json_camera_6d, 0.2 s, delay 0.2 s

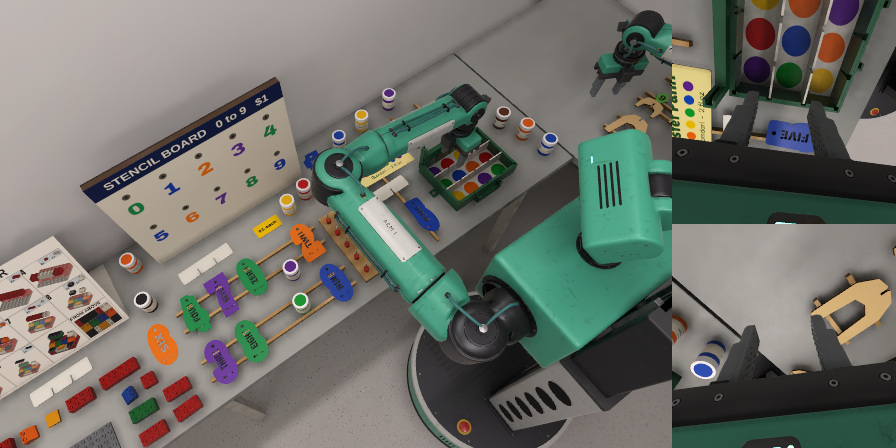R 759 -377 1342, 7 45 89, 99 -10 -2, 52. L 316 -185 1284, 7 44 90, 57 72 -40, 49. Base. Camera 1221, -7 -44 -89
{"right": {"position": [0.759, -0.377, 1.342], "rotation": [-0.084, -0.888, 0.453, 0.994, -0.105, -0.021], "gripper": 0.052}, "left": {"position": [0.316, -0.185, 1.284], "rotation": [0.819, -0.538, 0.200, 0.569, 0.720, -0.397], "gripper": 0.049}, "base": [0.000, 0.000, 0.000]}

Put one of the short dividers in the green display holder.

{"right": {"position": [0.759, -0.377, 1.342], "rotation": [-0.084, -0.888, 0.453, 0.994, -0.105, -0.021], "gripper": 0.052}, "left": {"position": [0.220, -0.172, 1.286], "rotation": [0.820, -0.533, 0.209, 0.570, 0.723, -0.390], "gripper": 0.049}, "base": [0.000, 0.000, 0.000]}
